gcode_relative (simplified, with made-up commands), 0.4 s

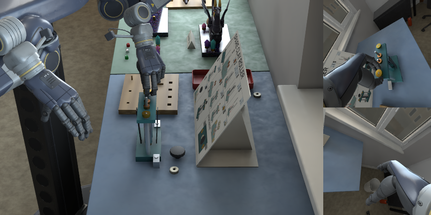R 362 -470 386, 0 0 -100, 100 0 0, 96, tips 15 -12 123, 21 106 124, 4 106 125, -13 107 122, -28 104 102. L 308 17 182, 0 1 -100, -73 68 1, 23, tips 16 -28 124, 24 -66 125, 6 -67 125, -10 -42 56, -22 -41 52. Base. Camera 1014 -1256 1100, -38 73 -56, 90 44 -3

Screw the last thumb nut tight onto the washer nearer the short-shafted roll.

T2 G91 G1 X0.5 Y-1.3 Z-0.2 A0.0 B0.0 C41.8 S21.5
T2 M100 (thumb) -1.7 2.1 0.4
T2 M100 (index) -0.1 2.7 -0.1
T2 M100 (middle) 0.0 4.1 0.0
T2 M100 (ring) 0.2 1.6 10.2
T2 M100 (little) 0.6 2.0 7.8
